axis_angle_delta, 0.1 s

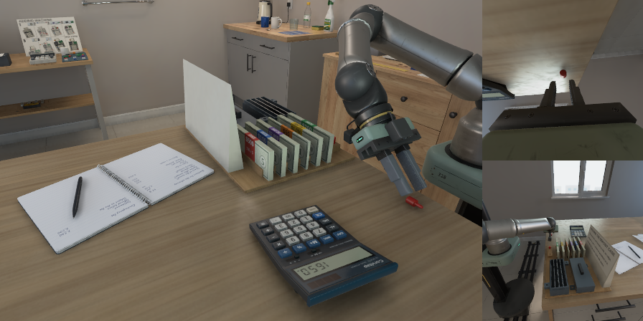R 445 90 37, 0 76 -65, -100 1 0, 25. Base. Camera 913 376 350, -37 -79 -49, -90 44 -1

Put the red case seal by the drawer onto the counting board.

position: -0.1 -0.1 -0.1; rotation: 0.00 0.00 1.00 1.0
base: 0.0 0.0 0.0
